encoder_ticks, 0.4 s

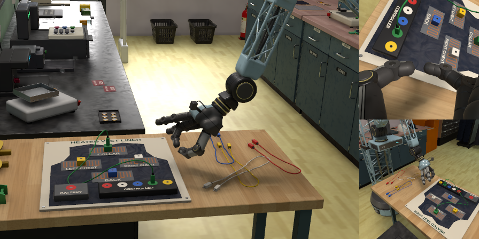R joints 7 42 5 117 -4 -23 70, 828 -30 966, 70 2 -71, 24 -95 22, 15, tips 0 -20 157, 30 121 160, 0 18 160, -30 119 161. Torso joints 592. Base. Camera 1180 1562 1701, -20 -91 -36, -98 20 4
2130,2523,2100,3376,2008,1790,2841,15,0,-20,157,30,121,160,0,18,160,-30,119,161,592,0,0,2048

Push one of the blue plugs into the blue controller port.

2194,2456,2082,3376,1859,2027,2716,15,0,-21,158,30,124,157,0,18,160,-30,126,156,592,0,0,2048
